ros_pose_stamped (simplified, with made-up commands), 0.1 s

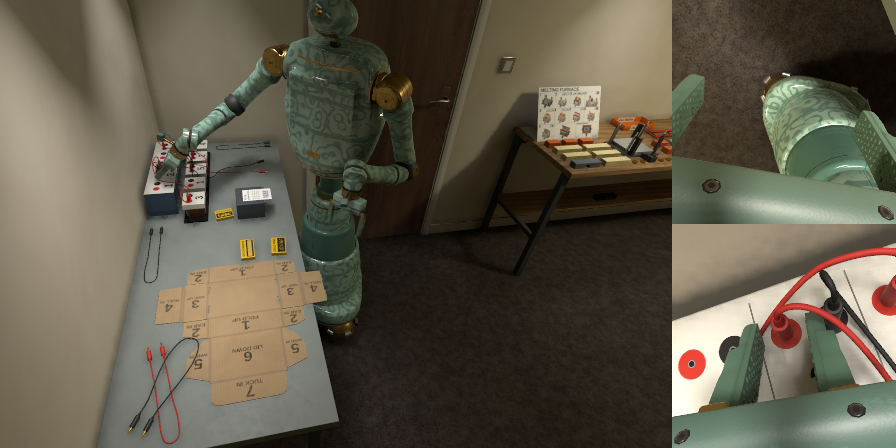R 454 -535 131, 43 -54 -72, -79 -62 0, 32. L 283 237 121, 19 0 -98, 0 -100 1, 110. Base. Camera 1256 755 1036, -67 -38 -64, -53 84 6
right_pose: {position: {x: 0.4541, y: -0.5346, z: 0.1315}, orientation: {x: 0.834, y: -0.406, z: 0.337, w: 0.161}}
right_gripper: {position: 0.0318}
left_pose: {position: {x: 0.2827, y: 0.2366, z: 0.1215}, orientation: {x: 0.995, y: 0.003, z: 0.098, w: 0.002}}
left_gripper: {position: 0.1100}
base: {forward: 0.0000, left: 0.0000, turn_left: 0.000}

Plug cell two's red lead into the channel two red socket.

right_pose: {position: {x: 0.4349, y: -0.5152, z: 0.1500}, orientation: {x: 0.838, y: -0.404, z: 0.330, w: 0.160}}
right_gripper: {position: 0.0319}
left_pose: {position: {x: 0.2824, y: 0.2369, z: 0.1214}, orientation: {x: 0.995, y: 0.002, z: 0.097, w: 0.003}}
base: {forward: 0.0000, left: 0.0001, turn_left: 0.000}
